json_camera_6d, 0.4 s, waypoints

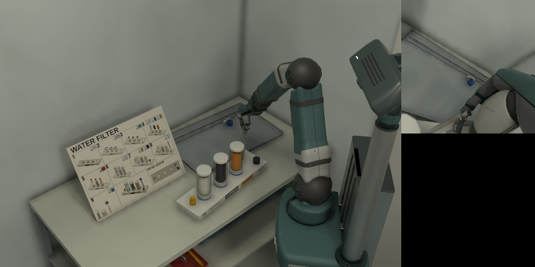R 175 -21 1976, 2 80 59, -30 -56 77, 2, tips 16 34 124, 17 58 125, 6 45 63. Base. Camera 1378, -1 -79 -61
{"arm": {"position": [0.175, -0.021, 1.976], "rotation": [-0.954, 0.192, -0.232, -0.301, -0.563, 0.770], "gripper": 0.002, "thumb": [0.016, 0.034, 0.124], "index": [0.017, 0.058, 0.125], "middle": [0.006, 0.045, 0.063]}, "base": [0.000, 0.000, 0.000]}

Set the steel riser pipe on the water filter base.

{"arm": {"position": [0.177, -0.020, 1.981], "rotation": [-0.956, 0.187, -0.226, -0.293, -0.565, 0.772], "gripper": 0.000, "thumb": [0.020, 0.060, 0.113], "index": [0.021, 0.031, 0.112], "middle": [0.006, 0.045, 0.063]}, "base": [0.000, 0.000, 0.000]}
